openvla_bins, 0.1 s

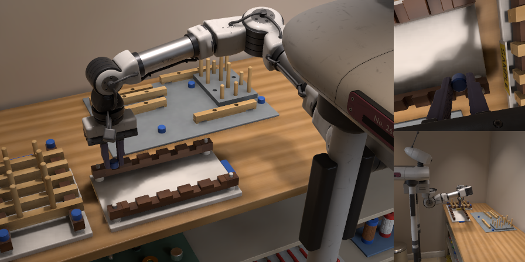R -192 69 1245, -1 82 58, -93 21 -31, 21. Base. Camera 855, 0 -82 -57

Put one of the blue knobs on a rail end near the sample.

129 138 113 128 128 128 0 128 128 128
